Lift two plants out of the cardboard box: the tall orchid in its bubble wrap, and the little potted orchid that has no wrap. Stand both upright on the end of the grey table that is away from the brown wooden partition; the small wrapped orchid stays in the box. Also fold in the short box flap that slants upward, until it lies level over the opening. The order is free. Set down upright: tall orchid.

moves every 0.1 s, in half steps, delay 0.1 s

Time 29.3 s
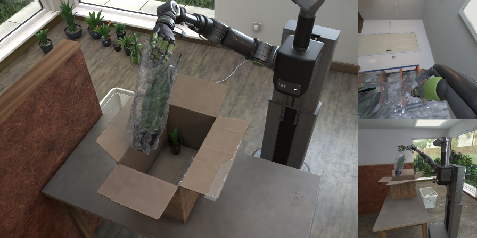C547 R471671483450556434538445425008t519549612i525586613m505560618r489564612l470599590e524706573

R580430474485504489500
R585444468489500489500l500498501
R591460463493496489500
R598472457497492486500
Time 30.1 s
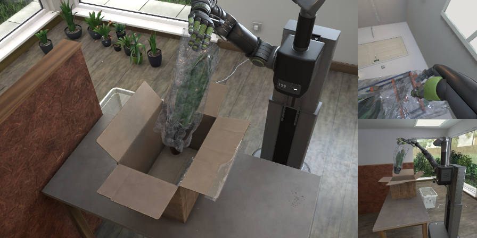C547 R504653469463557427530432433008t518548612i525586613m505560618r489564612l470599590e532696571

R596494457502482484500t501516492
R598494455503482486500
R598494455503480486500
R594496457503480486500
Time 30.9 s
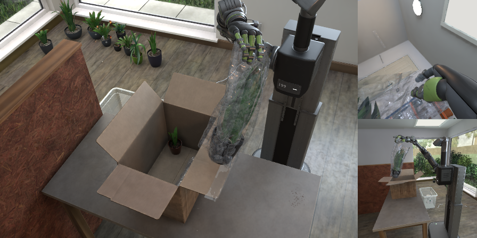C547 R541654451497566425532429437008t518548612i525586613m505559617r489564612l470598591e539692558

R556496475503482486500
R550500477503482486500
R542510482505484485500
R535520487505488487500
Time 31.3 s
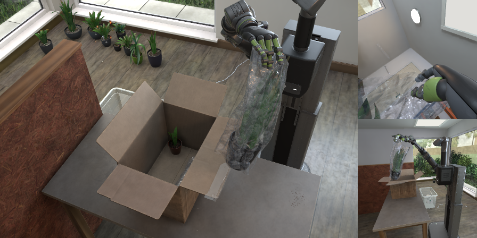C547 R553654445513567427532427440008t519548612i525586613m505559617r489564612l470598591e542693550

R525534492507492489500
R520548496507494489500
R510562499509496491500
R506574501511498493500
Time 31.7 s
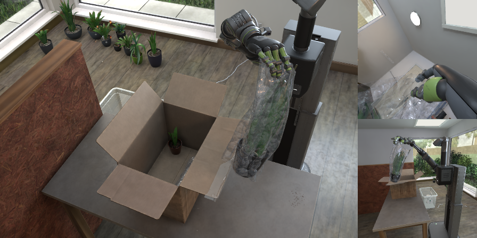C547 R558659442523568431531427439008t519548612i525586613m505559617r489564612l470598591e539695549

R504590502515500493500
R504598502515500493500
R504604502515500493500
R504602502515500493500
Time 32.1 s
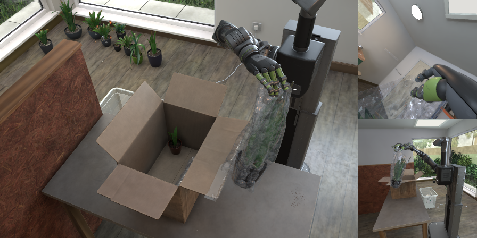C547 R559679442528573438527432432008t519548612i525586613m505559617r489564612l470598591e532699554

R504604502517502492500
R504604502517502492500
R504604502517500492500
R504604500517500492500
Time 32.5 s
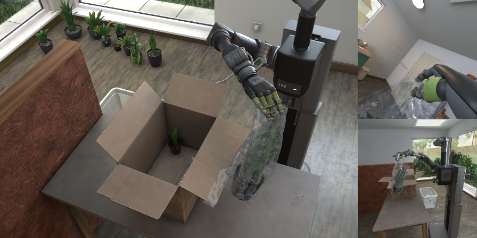C547 R559701442532578446523439424008t519548612i525586613m505559617r489564612l470598591e527704558

R502606500517500492500
R504600502515500493500
R504590502513500493500
R504576502512500495500
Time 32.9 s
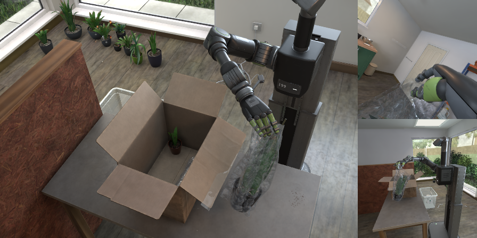C547 R558723442536582456520447417008t519548612i525586613m505559617r489563612l470598591e524709558

R504564502510500495500
R504550502508500495500
R504536502506500497500
R504524502506500497500
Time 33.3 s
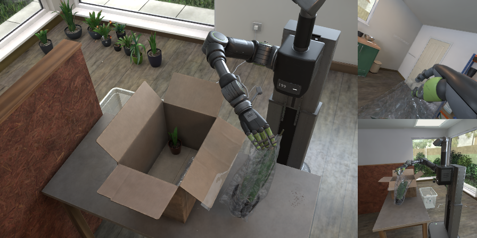C547 R559737442539584462518452414008t519548612i525586613m505559617r489563612l470598591e522713557

R504510502
hold
hold
hold
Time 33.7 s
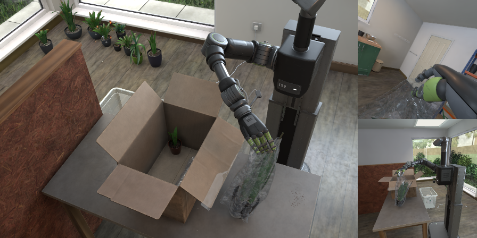C547 R559741442540584464517454413008t519548612i525586613m505559617r489563612l470598591e522714556

hold
hold
R504496504
hold
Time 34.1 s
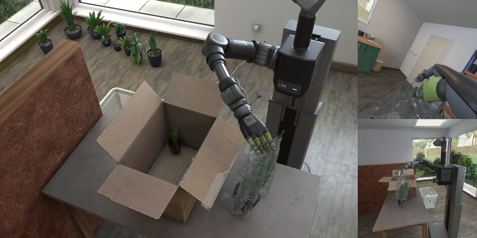C547 R559741442540584464517454413008t519548612i525586613m505559617r489563612l470598591e522714556

hold
R504494502
hold
hold
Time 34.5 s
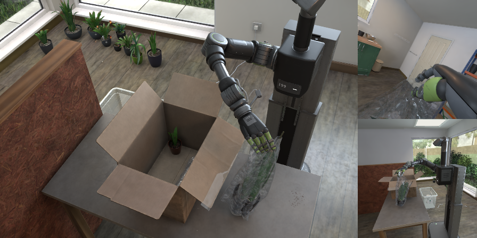C547 R559741442540584464517454413008t519548612i525586613m505559617r489563612l470598591e522714556

hold
hold
hold
hold
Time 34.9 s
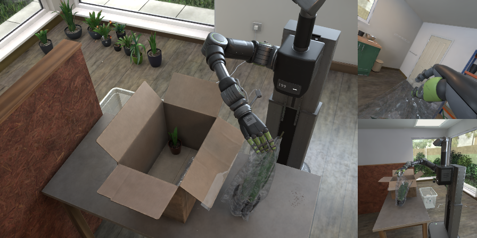C547 R559741442540584464517454413008t519548612i525586613m505559617r489563612l470598591e522714556

hold
hold
hold
hold
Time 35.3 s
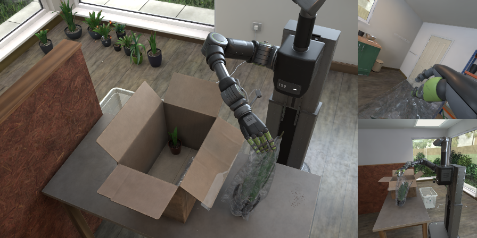C547 R559741442540584464517454413008t519548612i525586613m505559617r489563612l470598591e522714556

hold
hold
hold
hold
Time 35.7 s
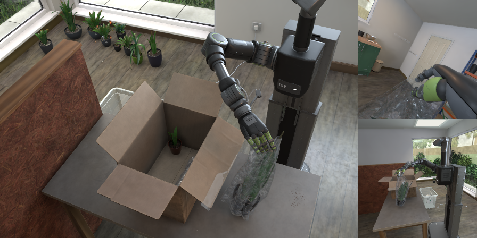C547 R559741442540584464517454413008t519548612i525586613m505559617r489563612l470598591e522714556

hold
hold
hold
hold
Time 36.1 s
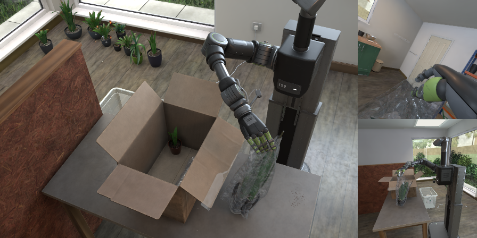C547 R559741442540584464517454413008t519548612i525586613m505559617r489563612l470598591e522714556

hold
hold
hold
hold
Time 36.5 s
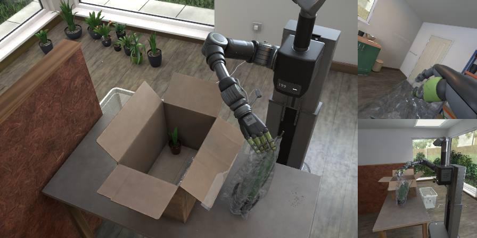C547 R559741442540584464517454413008t519548612i525586613m505559617r489563612l470598591e522714556

hold
hold
hold
hold
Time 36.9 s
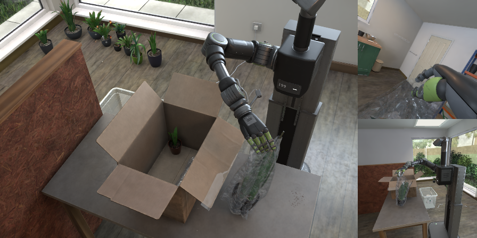C547 R559741442540584464517454413008t519548612i525586613m505559617r489563612l470598591e522714556

hold
hold
hold
hold
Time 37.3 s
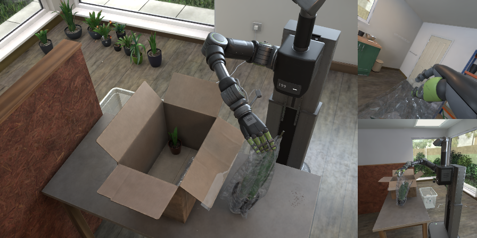C547 R559741442540584464517454413008t519548612i525586613m505559617r489563612l470598591e522714556

hold
hold
hold
hold
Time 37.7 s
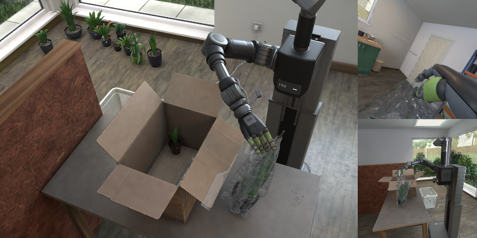C547 R559741442540584464517454413008t519548612i525586613m505559617r489563612l470598591e522714556

R508496503
R514496503
R520496504500500498500
R526496504500498496500
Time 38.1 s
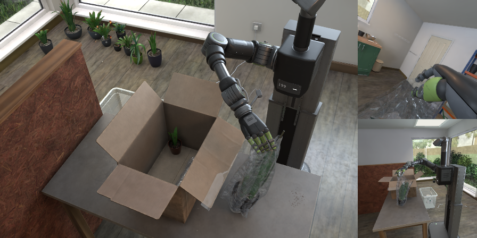C547 R560741442540584464517454413008t519548612i525586613m505559617r489563612l470598591e522714556

R533498505499496494500
R539498506499496494500
R541498506499496494500
R541498506499496494500
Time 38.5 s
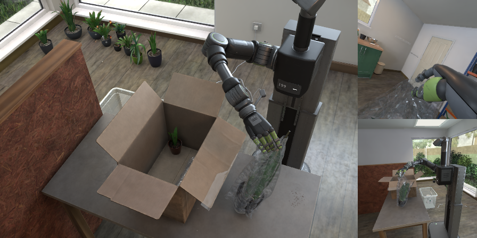C547 R565742443544583465517454413008t519548612i525586613m505559617r489563612l470598591e522714556

R541498506499496494500
R539498506499496494500
R539498508499496494500
R537498509499496494500
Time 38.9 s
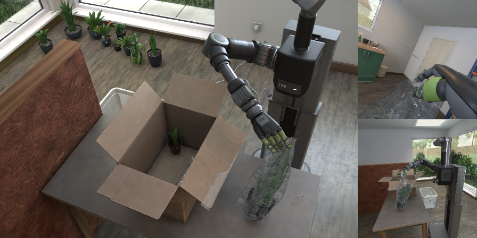C547 R573742444548581466518453414008t519548612i525586613m505559617r489563612l470598591e522714554

R535496507499496494500
R531496505499498494500
R524498504
R516500502500498498500
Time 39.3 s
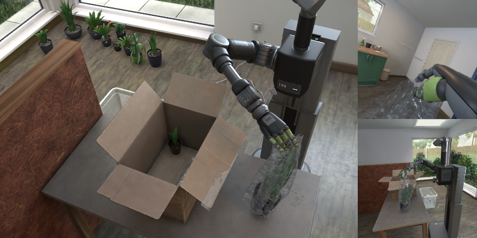C547 R579742445552579467518452414008t519548612i525586613m505559617r489563612l470598591e523714553

R510510503
R504520502
R502528502
R498524498
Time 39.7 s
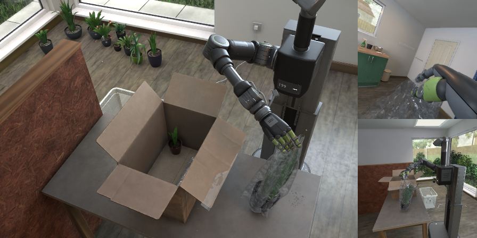C547 R581744445553578468518452414007t519548612i525586613m505559617r489563612l470598591e523715552

R487514491505502506500
R474504484507502509500t500516493
R470500479509502511500
R468502477509502511500
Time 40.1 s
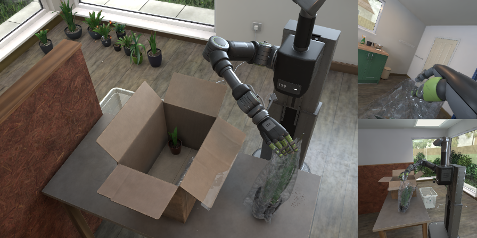C547 R579748444552580468519454413007t519549612i525586613m505559617r489563612l470598591e523716551

R468502477509502511500
R468502477509502513500
R468502477509502513500
R470502477509502511500
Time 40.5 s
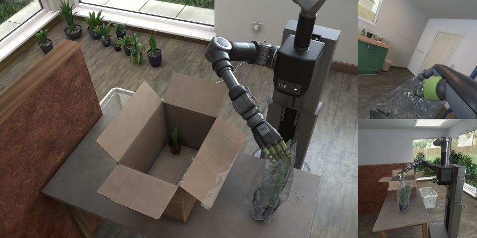C547 R571749439544586474521462410007t519550612i525586613m505559617r489563612l470598591e525714547

R470502477509502511500
R468504479509502511500
R468504479509502511500
R470504479509502511500
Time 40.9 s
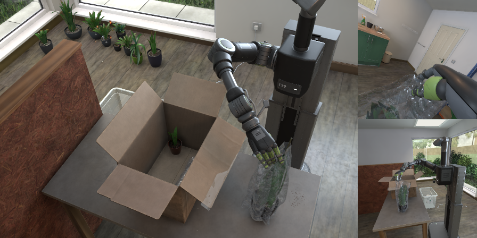C547 R564750434537591479523469408006t519550612i525586613m505559617r489563612l470598591e528713543

R472504479509500511500
R476504482507500511500
R487502489
hold
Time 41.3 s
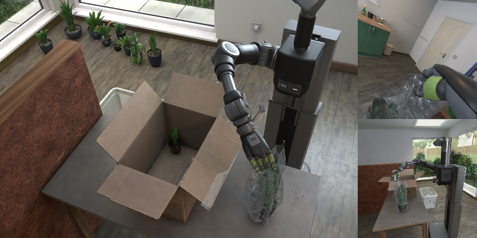C547 R557751430530594485525477406006t519550612i525586613m505559617r489563612l470598591e531714537

hold
hold
hold
R502498500
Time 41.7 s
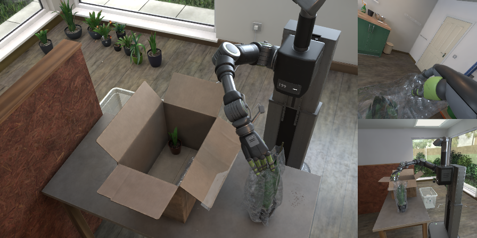C547 R556751429529594485525477406006t519550612i525586613m505559617r489563612l470598591e532714537

hold
hold
hold
hold
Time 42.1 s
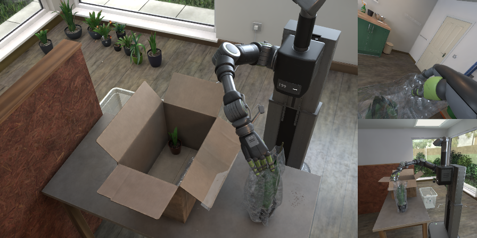C547 R556751429529594485525477406006t519550612i525586613m505559617r489563612l470598591e532714536

hold
hold
hold
hold
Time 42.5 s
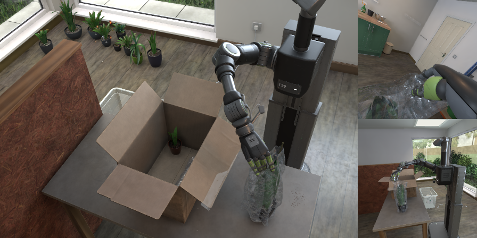C547 R556751429529594485525477406006t519550612i525586613m505559617r489563612l470598591e532714536

hold
hold
hold
hold
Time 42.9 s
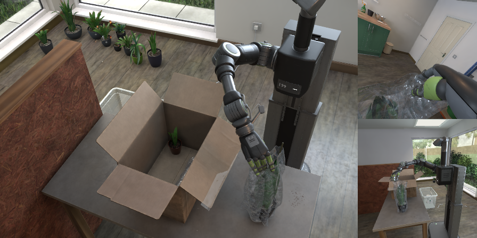C547 R556751429529594485525477406006t519550612i525586613m505559617r489563612l470598591e532714536

hold
hold
hold
hold
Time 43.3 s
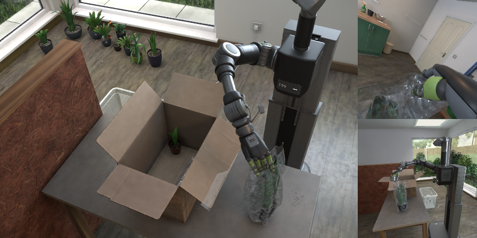C547 R556751429529594485525477406006t519550612i525586613m505559617r489563612l470598591e532714536

hold
hold
hold
hold
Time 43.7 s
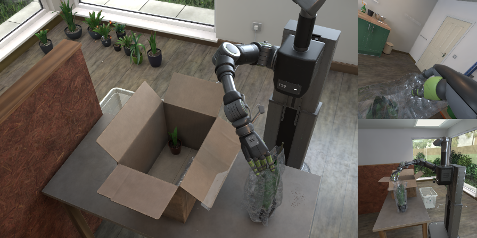C547 R556751429529594485525477406006t519550612i525586613m505559617r489563612l470598591e532714536

hold
hold
hold
hold
